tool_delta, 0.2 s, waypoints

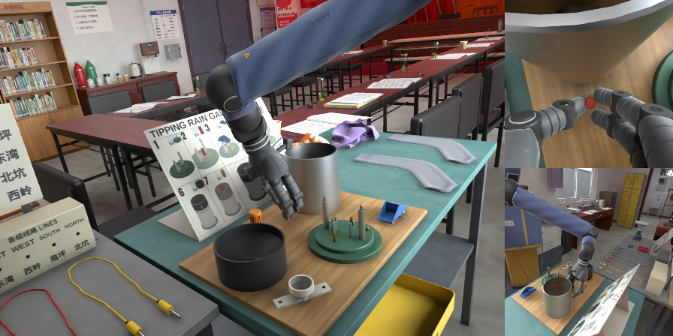R 33 410 807, 28 95 17, 49 1 -87, 7, tips 0 -15 177, 15 15 178, -15 14 178. Camera 456, -4 35 94, 99 12 0

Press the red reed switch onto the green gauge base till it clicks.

R499501504500500500499t500499500i500501500m500495500
